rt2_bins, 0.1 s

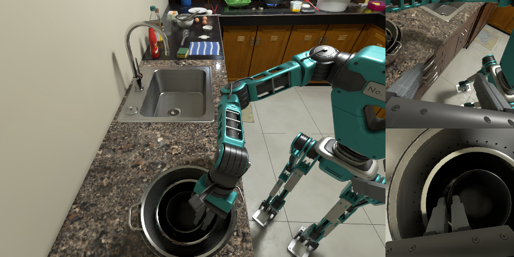R 636 -187 94, 42 1 -91, 25 -96 10, 13. L 367 36 280, -20 -75 -63, -96 29 -4, 94. Camera 773 -52 639, -46 -53 -71, -74 68 -3

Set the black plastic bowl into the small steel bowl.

0 128 128 128 128 128 128 220 128 128 128 128 128 128 0
